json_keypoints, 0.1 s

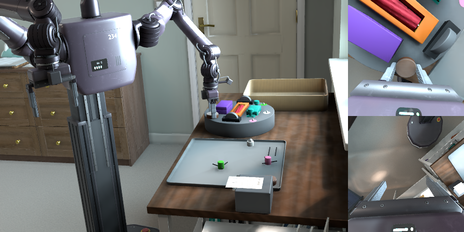R 399 -314 400, 0 0 -100, 0 100 0, 110. L 106 514 87, 0 0 -100, 86 -51 0, 54. Base. Camera 1628 -736 778, -78 53 -33, 58 81 -9
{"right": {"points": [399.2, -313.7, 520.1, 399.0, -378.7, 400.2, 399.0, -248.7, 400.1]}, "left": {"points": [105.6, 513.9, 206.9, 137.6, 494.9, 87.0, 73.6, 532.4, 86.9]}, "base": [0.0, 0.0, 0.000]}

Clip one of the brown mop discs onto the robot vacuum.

{"right": {"points": [399.0, -314.4, 519.7, 398.7, -379.3, 399.6, 398.7, -249.3, 399.8]}, "left": {"points": [105.1, 514.7, 210.2, 141.7, 492.9, 90.2, 68.2, 535.9, 90.2]}, "base": [-0.1, 0.0, 0.000]}
